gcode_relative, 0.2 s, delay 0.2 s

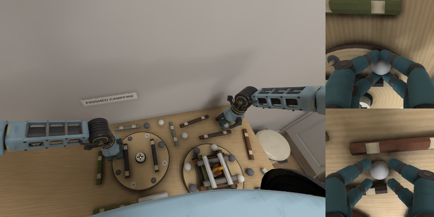R 404 -401 784, -1 0 -100, -11 -99 0, 25, tips 19 -20 131, 19 21 131, -19 20 131, -19 -20 131. L 358 148 801, 0 0 -100, 100 -1 0, 0, tips 19 7 130, 19 -6 131, -19 -5 131, -19 10 130. Base. Camera 123 -15 1462, 54 -11 -84, -19 -98 0

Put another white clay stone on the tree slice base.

T1 G91 G1 X0.0 Y0.0 Z0.0 A0.0 B-0.1 C0.0 S10.7
T1 M100 (thumb) 0.0 3.2 0.0
T1 M100 (index) 0.0 -3.1 0.0
T1 M100 (middle) 0.0 -2.8 0.0
T1 M100 (ring) 0.0 2.9 0.0
